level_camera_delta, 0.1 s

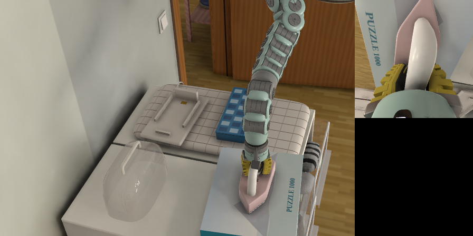R 132 1157 1119, 0 100 -1, -100 0 -3, 26. Camera 1329, -6 64 77, 100 10 0

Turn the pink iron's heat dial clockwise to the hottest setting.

R499501500500500500494
